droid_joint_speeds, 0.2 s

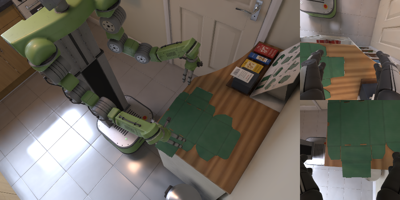R joints -7 19 45 43 76 -136 62, 586 -36 893, -7 40 -91, 100 7 -5, 126, tips 18 -100 127, 18 101 129, -18 101 129, -18 -101 129. L joints 20 -8 65 62 102 160 0, 477 370 906, -1 12 -99, -6 99 12, 126, tips 18 74 147, 18 -74 147, -18 -74 147, -18 74 147. Torso joints 683. Base. Camera 903 -319 1962, -42 31 -85, 76 64 -14

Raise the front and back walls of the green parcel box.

[0.00, -0.04, -0.11, -0.30, -0.51, 0.70, -0.66, 0.00, 0.000, 0.000, 0.000, 0.000, 0.000, 0.000, 0.000, 0.000, 0.000, 0.000, 0.000, 0.000, 0.00, 0.10, -0.71, 0.39, 0.72, -0.77, 0.72, 0.00, 0.000, 0.000, 0.000, 0.000, 0.000, 0.000, 0.000, 0.000, 0.000, 0.000, 0.000, 0.000, 0.003, 0.000, 0.000, 0.00]
